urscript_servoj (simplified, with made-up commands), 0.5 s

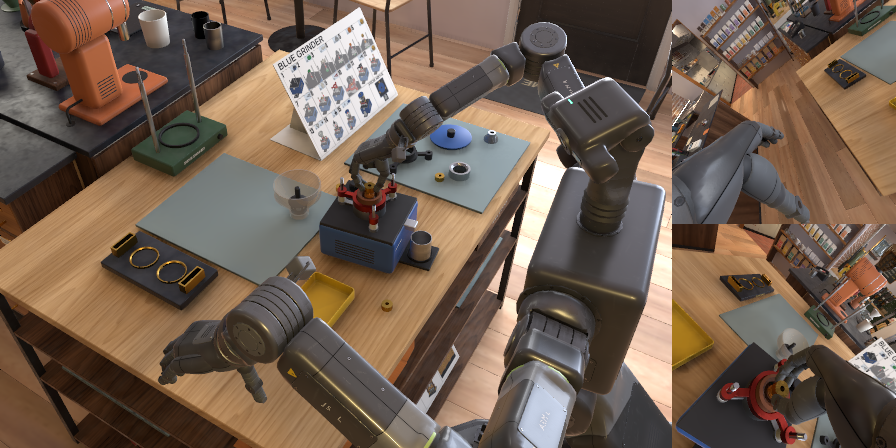R joints 122 52 -123 116 69 -55 65, 490 -212 185, 0 -1 -100, 99 11 0, 16, tips 17 32 124, 24 63 125, 6 64 125, -10 42 57, -22 41 51. L joints 11 109 18 93 107 -78 9, 398 486 409, 0 0 -100, -100 0 0, 96, tips 15 12 123, 21 -106 124, 4 -106 125, -13 -107 122, -28 -104 102. Torso joints 296. Base. Camera 27 858 1142, 34 -65 -68, -90 -44 -2
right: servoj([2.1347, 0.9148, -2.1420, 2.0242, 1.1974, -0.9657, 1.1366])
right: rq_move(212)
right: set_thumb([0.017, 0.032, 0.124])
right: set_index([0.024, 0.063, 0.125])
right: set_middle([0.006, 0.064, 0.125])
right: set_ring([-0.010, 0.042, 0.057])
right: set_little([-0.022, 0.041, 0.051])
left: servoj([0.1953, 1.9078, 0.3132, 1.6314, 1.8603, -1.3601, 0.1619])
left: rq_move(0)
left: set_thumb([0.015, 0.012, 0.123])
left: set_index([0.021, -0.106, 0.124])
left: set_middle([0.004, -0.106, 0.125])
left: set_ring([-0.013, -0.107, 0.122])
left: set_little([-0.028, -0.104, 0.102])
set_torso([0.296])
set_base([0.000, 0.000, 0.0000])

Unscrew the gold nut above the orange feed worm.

right: servoj([1.9875, 1.0062, -1.9927, 1.7922, 1.8868, -0.7992, -0.2289])
right: rq_move(250)
right: set_thumb([0.015, 0.045, 0.120])
right: set_index([0.023, 0.058, 0.123])
right: set_middle([0.006, 0.055, 0.122])
right: set_ring([-0.011, 0.043, 0.056])
right: set_little([-0.022, 0.042, 0.051])
set_base([0.000, 0.000, 0.0001])
